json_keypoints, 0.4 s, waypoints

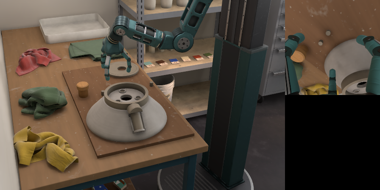R 429 -222 939, 0 1 -100, -19 98 1, 125, tips 0 -76 153, 58 34 153, -59 34 153. Base. Camera 1088 1117 1673, -45 -74 -50, -86 52 0
{"arm": {"points": [429.8, -223.3, 1059.4, 443.0, -293.2, 938.6, 415.9, -150.9, 940.2], "thumb": [0.0, -76.5, 152.7], "index": [58.4, 33.7, 152.6], "middle": [-59.1, 34.1, 152.7]}, "base": [0.0, 0.0, 0.000]}

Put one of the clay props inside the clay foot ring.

{"arm": {"points": [423.3, -245.5, 995.4, 435.2, -300.4, 875.3, 411.6, -190.6, 875.4], "thumb": [0.0, -61.1, 152.7], "index": [42.3, 24.2, 152.5], "middle": [-42.8, 24.5, 152.6]}, "base": [-0.2, 0.0, 0.000]}
